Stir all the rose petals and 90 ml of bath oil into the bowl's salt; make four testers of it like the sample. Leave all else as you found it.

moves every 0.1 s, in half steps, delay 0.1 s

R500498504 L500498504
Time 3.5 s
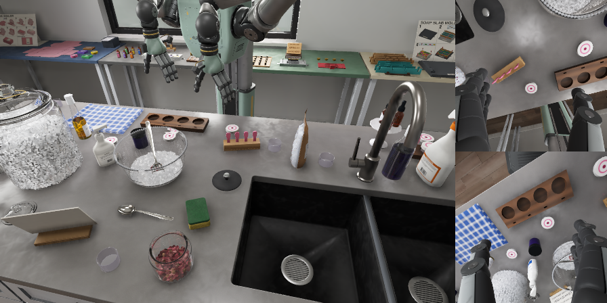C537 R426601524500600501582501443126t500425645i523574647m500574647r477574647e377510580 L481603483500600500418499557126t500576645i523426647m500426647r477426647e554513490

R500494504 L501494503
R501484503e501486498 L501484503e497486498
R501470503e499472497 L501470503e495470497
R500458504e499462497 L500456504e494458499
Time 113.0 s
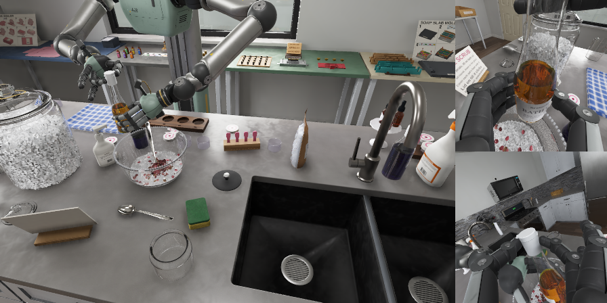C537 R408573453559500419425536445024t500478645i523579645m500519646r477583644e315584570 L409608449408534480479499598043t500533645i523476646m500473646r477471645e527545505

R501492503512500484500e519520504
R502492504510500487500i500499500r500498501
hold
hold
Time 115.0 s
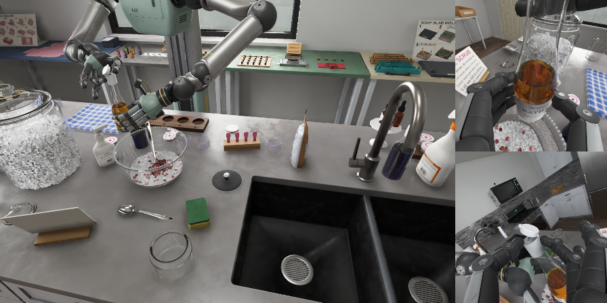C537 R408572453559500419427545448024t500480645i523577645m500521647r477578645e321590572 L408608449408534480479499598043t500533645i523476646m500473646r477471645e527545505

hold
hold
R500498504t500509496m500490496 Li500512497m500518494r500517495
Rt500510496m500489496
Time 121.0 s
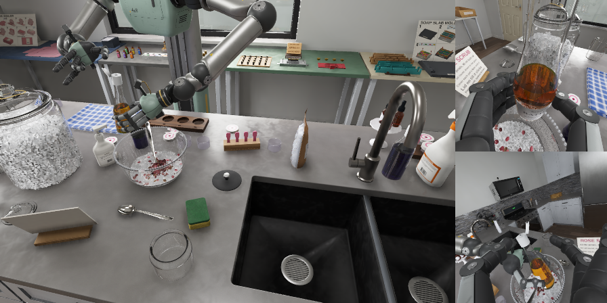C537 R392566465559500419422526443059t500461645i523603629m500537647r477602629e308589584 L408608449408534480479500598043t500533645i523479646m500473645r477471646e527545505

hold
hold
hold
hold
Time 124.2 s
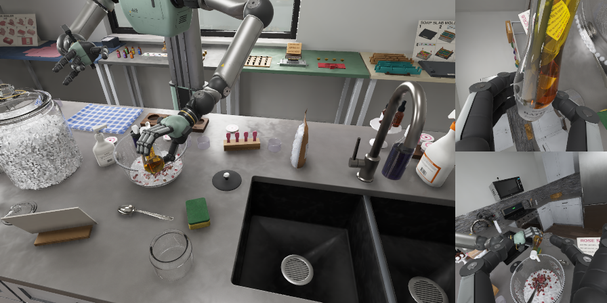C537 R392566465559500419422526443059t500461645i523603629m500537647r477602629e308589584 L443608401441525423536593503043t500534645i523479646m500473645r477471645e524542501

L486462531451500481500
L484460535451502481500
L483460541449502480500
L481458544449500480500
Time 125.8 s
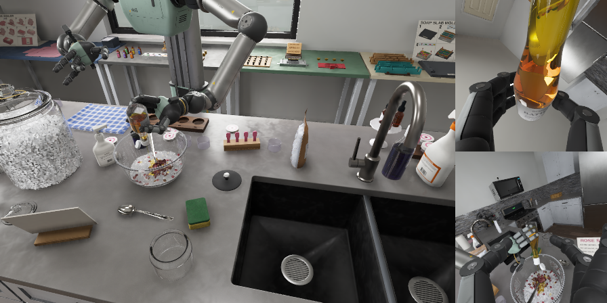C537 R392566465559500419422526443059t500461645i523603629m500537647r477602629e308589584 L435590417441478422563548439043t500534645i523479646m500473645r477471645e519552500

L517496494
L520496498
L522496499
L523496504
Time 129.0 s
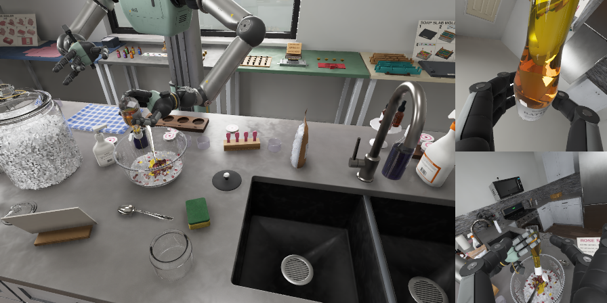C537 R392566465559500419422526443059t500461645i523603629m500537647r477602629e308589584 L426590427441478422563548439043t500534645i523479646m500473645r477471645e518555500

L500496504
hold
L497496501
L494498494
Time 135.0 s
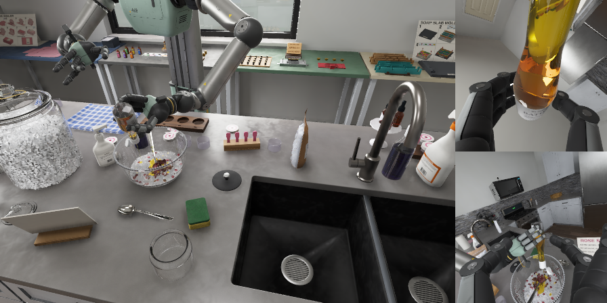C537 R392566465559500419422526443059t500461645i523603629m500537647r477602629e308589584 L425590418441478422563548439043t500533645i523479646m500473645r477471646e516556498

L509498484
L514498485
L517496487
L519496491
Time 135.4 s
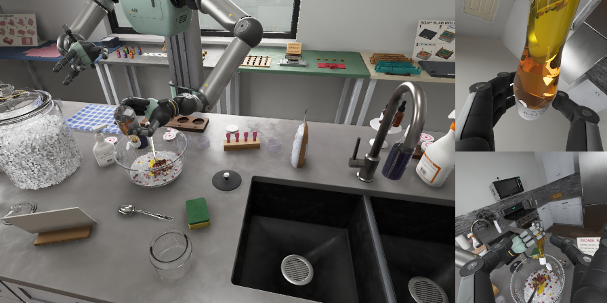C537 R392566465559500419422526443059t500461645i523603629m500537647r477602629e308589584 L429590413441478422563548439043t500533645i523479646m500473645r477471646e516556498

L518496492e499494497
L519496495
L520496498
L522498501
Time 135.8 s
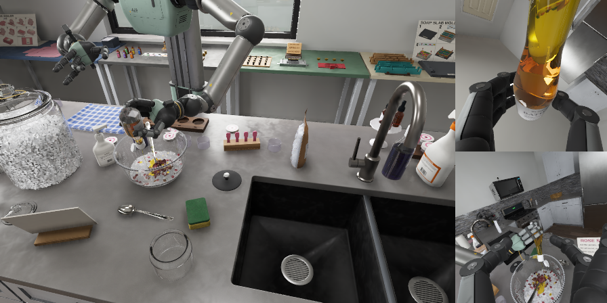C537 R392566465559500419422526443059t500461645i523603629m500537647r477602629e308589584 L433590411441478422563548439043t500533645i523479646m500473645r477471646e517554499

L524496502
L524496507t500469490m500515497r500516496
L522496510
L520498514
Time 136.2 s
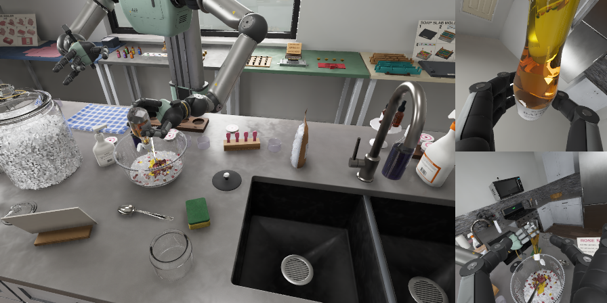C537 R392566465559500419422526443059t500461645i523603629m500537647r477602629e308589584 L439590412441478422563548439043t500533645i523479646m500473646r477470646e520553501

L519498516
L518496517
L515496518
L508496514
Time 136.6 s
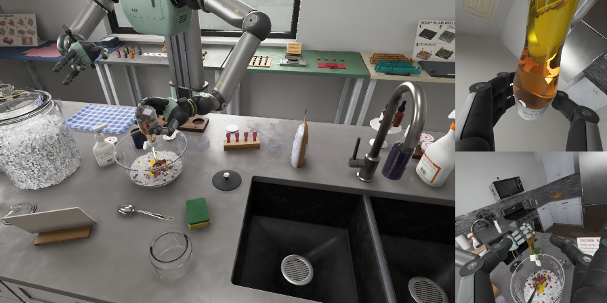C537 R392566465559500419422526443059t500461645i523603629m500537647r477602629e308589584 L443590415441479422563548439043t500533645i523479646m500473646r477470646e523552503

hold
hold
hold
hold
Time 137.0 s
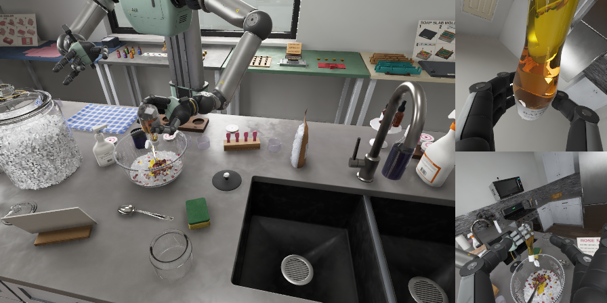C537 R392566465559500419422526443059t500461645i523603629m500537647r477602629e308589584 L443590415441478422563548439043t500533645i523479646m500473646r477470646e524552503

L504496514
L508496521
L508496526
L505498526
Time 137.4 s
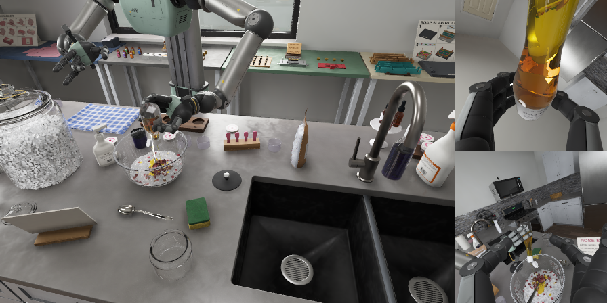C537 R392566465559500419422526443059t500461645i523603629m500537647r477602629e308589584 L444589418441478422563548439043t500533645i523479646m500473646r477470646e525551505

L502498529
L498496527
L495496525
L492496525
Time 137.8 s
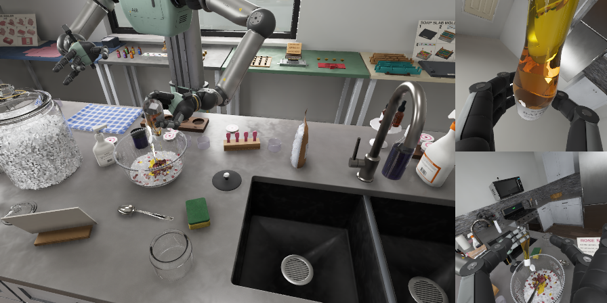C537 R392566465559500419422526443059t500461645i523603629m500537647r477602629e308589584 L444590423441478422563548439043t500533645i523479646m500473646r477470646e527551506

L489498526
L488498525
L484496523
L482496519e489504491
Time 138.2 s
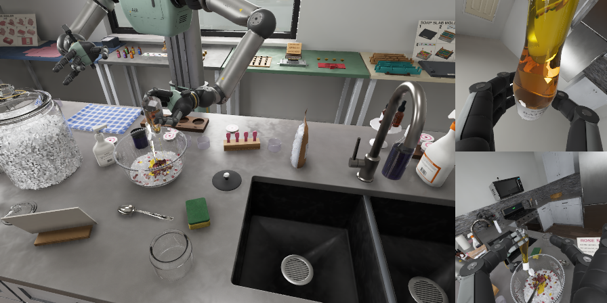C537 R392566465559500419422526443059t500461645i523603629m500537647r477602629e308589584 L442590428441478422563548439043t500533645i523479646m500473646r477470646e527551507

L479496516e485502486
L478496515e487506490
L477496512
L475498511
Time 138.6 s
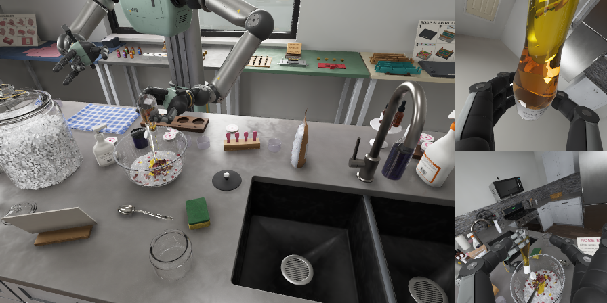C537 R392566465559500419422526443059t500461645i523603629m500537647r477602629e308589584 L437590431441478422563548439043t500533645i523479646m500473646r477470646e525552505

L475496506
L476496502
L477496500
L476498498
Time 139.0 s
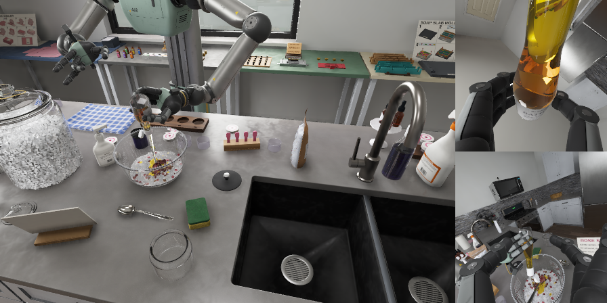C537 R392566465559500419422526443059t500461645i523603629m500537647r477602629e308589584 L432590431441478422563548439043t500533645i523479646m500473646r477470646e522554503

L478498494
L479496492
L481496489
L482496487
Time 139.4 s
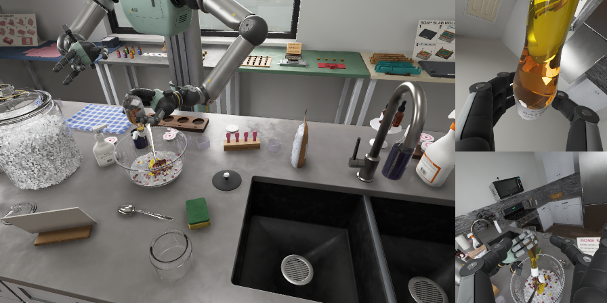C537 R392566465559500419422526443059t500461645i523603629m500537647r477602629e308589584 L428590428442478422563548439043t500533645i523479646m500473646r477470646e519555501

L486496485
L488496484
L491496481
L492498482
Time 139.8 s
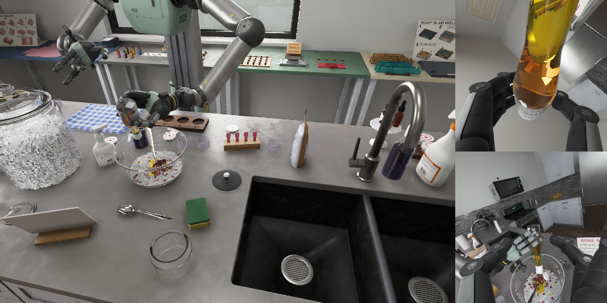C537 R392566465559500419422526443059t500461645i523603629m500537647r477602629e308589584 L425590423441478422563548439043t500533645i523479646m500473646r477470646e517556499

L498498480
L501498482
L507496483e494496494
L514496487e499494497
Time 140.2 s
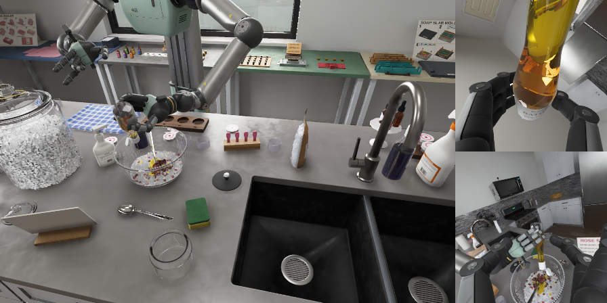C537 R392566465559500419422526443059t500461645i523603629m500537647r477602629e308589584 L426590419441478422563548439043t500533645i523479646m500473646r477470646e516556498

L521496492e503494499
L524496495
L521496500
L519498504
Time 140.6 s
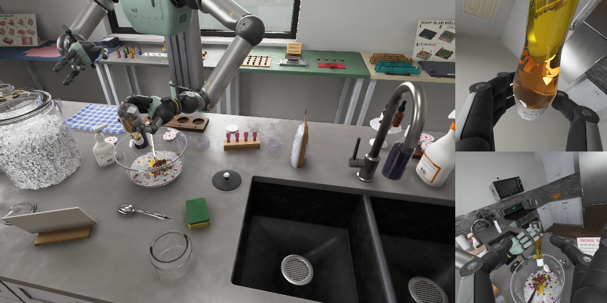C537 R392566465559500419422526443059t500461645i523603629m500537647r477602629e308589584 L430590417441478422563548439043t500533645i523479646m500473646r477470646e517555499

L517498507i500512496m500516496r500517495
L515496511
L512496516
L509496517
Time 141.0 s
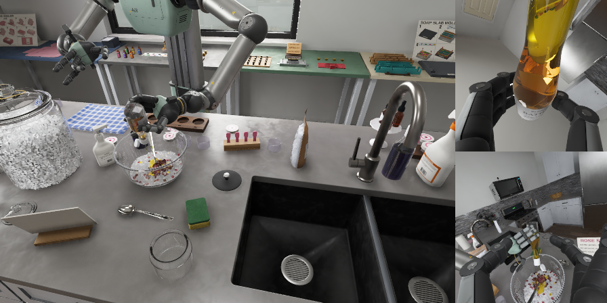C537 R392566465559500419422526443059t500461645i523603629m500537647r477602629e308589584 L434590418441478422563548439043t500533645i523479646m500473646r477470646e520554501

L506498517
L502498517
L501502505507500504500
L506508490517500507500
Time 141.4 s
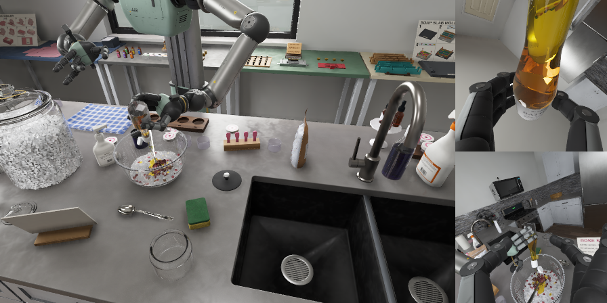C537 R392566465559500419422526443059t500461645i523603629m500537647r477602629e308589584 L435590420442479421562550440043t500533645i523479646m500473646r477470646e521553502

L513520470530500513500
L518530457543500518500
L520536454552500521500
L521536457555500521500
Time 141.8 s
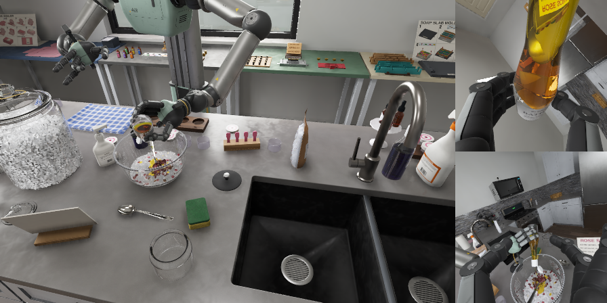C537 R392566465559500419422526443059t500461645i523603629m500537647r477602629e308589584 L439597411443496418554573459043t500533645i523479646m500473646r477470646e524550503

L519536460555498521500
L516536465556498523500
L514536471556500523500
L511534477557500522500e493484489
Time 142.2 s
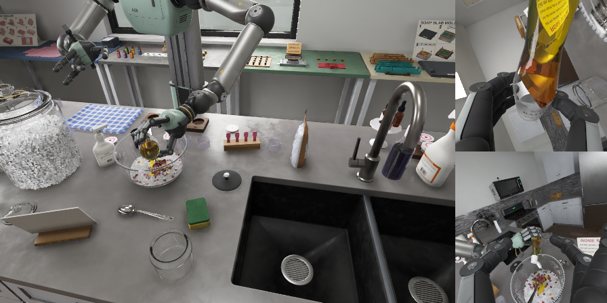C537 R392566465559500419422526443059t500461645i523603629m500537647r477602629e308589584 L443607403441520421539592494043t500533645i523479646m500473646r477470646e525547504

L508526482557500522500
L504518489556500523500
L503512495556498523500
L500506500555498521500
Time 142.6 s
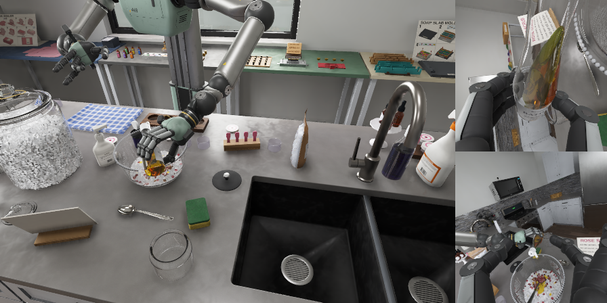C537 R392566465559500419422526443059t500461645i523603629m500537647r477602629e308589584 L444613399436540434522591534043t500533645i523479646m500473646r477470646e524544502

L500500504555500521500
L498502508556500523500
L495500513554500522500
L493498517554500522500
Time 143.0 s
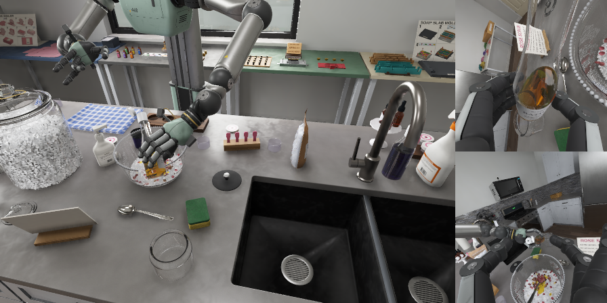C537 R392566465559500419422526443059t500461645i523603629m500537647r477602629e308589584 L443614401428551454508572569043t500533645i523479646m500473646r477470646e521543499

L492498521554500522500
L491498523555500521500
L489498526555500521500
L487496527554498522500
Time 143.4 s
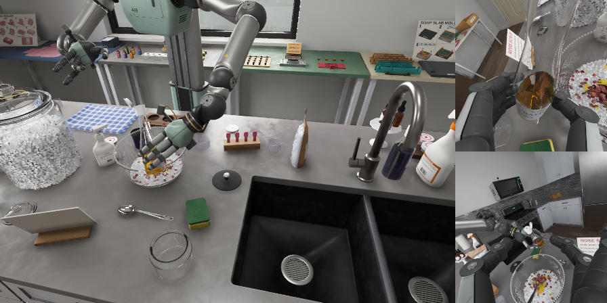C537 R392566465559500419422526443059t500461645i523603629m500537647r477602629e308589584 L441614405418553477498538592043t500533645i523479646m500473646r477470646e516544495

L488496528554498522500
L489494526546500520500
L490494522535500516500
L493498517523500509500
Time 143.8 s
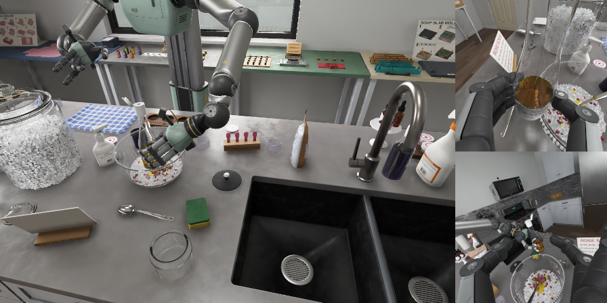C537 R392566465559500419422526443059t500461645i523603629m500537647r477602629e308589584 L439614411411545494494503600043t500533645i523479646m500473646r477470646e510548492

L498498511510500503500
L499496506
hold
hold
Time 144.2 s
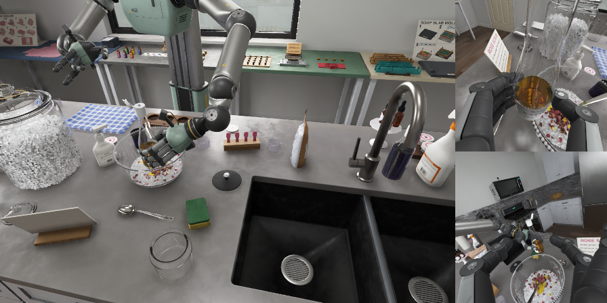C537 R392566465559500419422526443059t500461645i523603629m500537647r477602629e308589584 L439614411410543496494498600043t500533645i523479646m500473646r477470646e509549492

hold
hold
hold
hold
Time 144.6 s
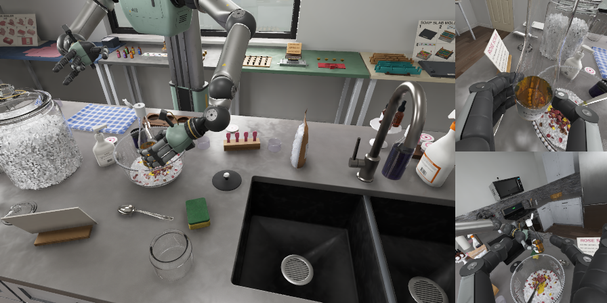C537 R392566465559500419422526443059t500461645i523603629m500537647r477602629e308589584 L439614411410543496494498600043t500533645i523479646m500473646r477470646e509549492

hold
hold
hold
hold
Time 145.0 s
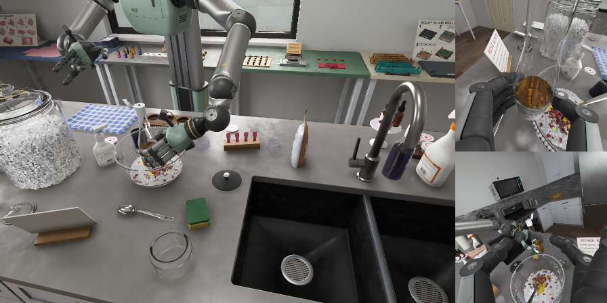C537 R392566465559500419422526443059t500461645i523603629m500537647r477602629e308589584 L439614411410543496494499600043t500533645i523479646m500473646r477470646e509549492

hold
hold
hold
hold
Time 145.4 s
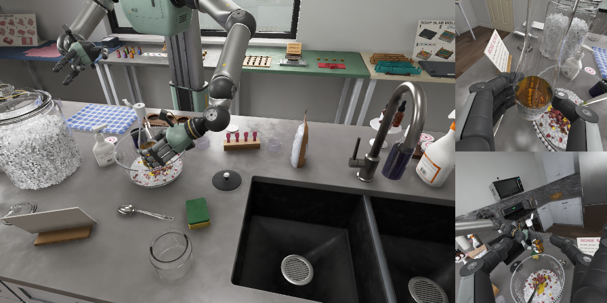C537 R392566465559500419422526443059t500461645i523603629m500537647r477602629e308589584 L439614411410543496494499600043t500533645i523479646m500473646r477470646e509549492

hold
hold
hold
hold
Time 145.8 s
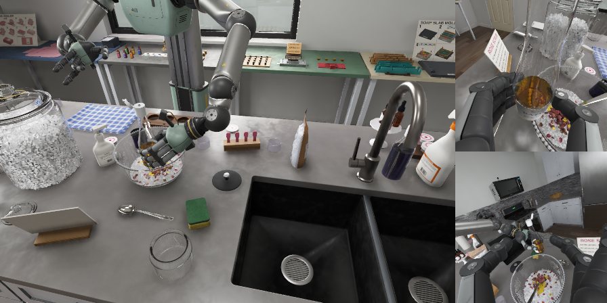C537 R392566465559500419422526443059t500461645i523603629m500537647r477602629e308589584 L439614411410543496494499600043t500533645i523479646m500473646r477470646e509549492

hold
hold
hold
hold
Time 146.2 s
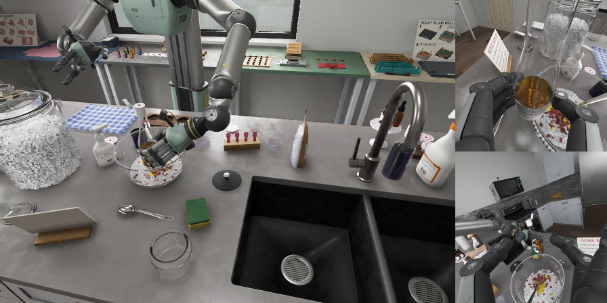C537 R392566465559500419422526443059t500461645i523603629m500537647r477602629e308589584 L439614411410543496494499600043t500533645i523479646m500473646r477470646e509549492

hold
hold
hold
hold
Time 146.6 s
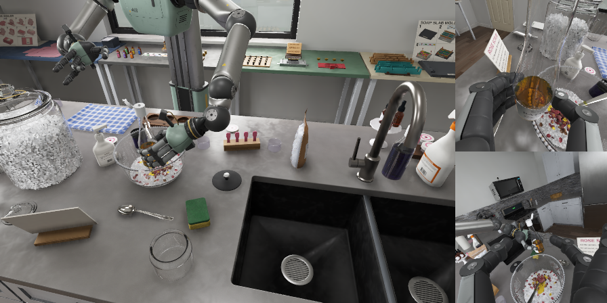C537 R392566465559500419422526443059t500461645i523603629m500537647r477602629e308589584 L439614411410543496494499600043t500533645i523479646m500473646r477470646e509549492

hold
hold
hold
hold
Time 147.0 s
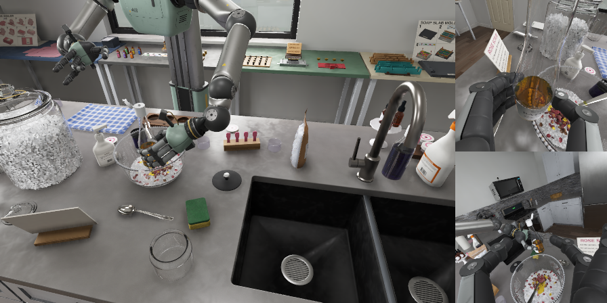C537 R392566465559500419422526443059t500461645i523603629m500537647r477602629e308589584 L439614411410543496494499600043t500533645i523479646m500473646r477470646e509549492

hold
hold
hold
hold
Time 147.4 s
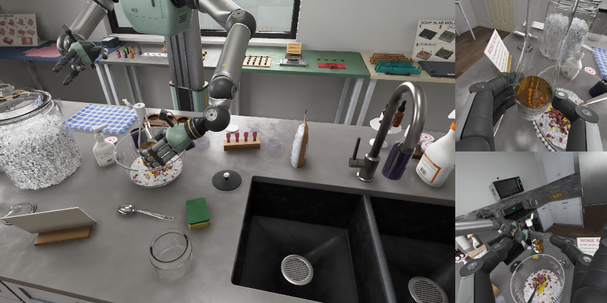C537 R392566465559500419422526443059t500461645i523603629m500537647r477602629e308589584 L439614411410543496494499600043t500533645i523479646m500473646r477470646e509549492

hold
hold
hold
hold
